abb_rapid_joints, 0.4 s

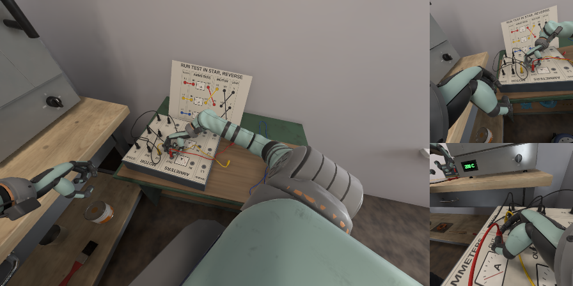R joints 17 47 -11 100 119 -73 22, 435 -200 107, -36 69 -63, 90 45 -2, 2, tips 15 28 91, 15 48 93, 6 38 53. L joints 49 39 -32 125 87 -91 76, 416 19 225, -25 -40 -88, -85 53 0, 11, tips 14 -22 90, 14 -57 92, 6 -36 62. Torso joints 217. Base. Head -46 46. Camera 128 -59 607, 36 -50 -79, -71 -69 11
T_ROB_R: MoveAbsJ [17.0,47.1,-11.3,100.5,118.5,-73.0,22.1], vmax, fine, tool0;
T_ROB_R: g_MoveTo 2.2;
T_ROB_R: Set_thumb [15.2,27.9,90.8];
T_ROB_R: Set_index [15.3,47.5,92.7];
T_ROB_R: Set_middle [5.7,38.0,52.9];
T_ROB_L: MoveAbsJ [48.5,38.8,-32.2,125.0,86.9,-90.8,75.6], vmax, fine, tool0;
T_ROB_L: g_MoveTo 11.4;
T_ROB_L: Set_thumb [14.1,-22.5,90.3];
T_ROB_L: Set_index [14.3,-56.5,91.5];
T_ROB_L: Set_middle [5.5,-36.5,62.5];
Set_torso [216.6];
Set_base [0.0,0.0,0.0];
Set_head [-46.4,46.0];

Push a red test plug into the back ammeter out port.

T_ROB_R: MoveAbsJ [16.6,46.5,-11.5,99.4,118.4,-73.0,20.7], vmax, fine, tool0;
T_ROB_R: g_MoveTo 0.0;
T_ROB_R: Set_thumb [17.4,47.9,78.7];
T_ROB_R: Set_index [19.5,29.4,78.7];
T_ROB_R: Set_middle [5.7,38.0,52.3];
T_ROB_L: MoveAbsJ [48.6,38.8,-32.2,124.8,86.9,-90.8,75.6], vmax, fine, tool0;
T_ROB_L: g_MoveTo 11.3;
T_ROB_L: Set_thumb [14.5,-22.1,90.0];
T_ROB_L: Set_index [13.9,-56.4,91.5];
T_ROB_L: Set_middle [5.5,-36.5,62.6];
Set_head [-46.3,45.9];
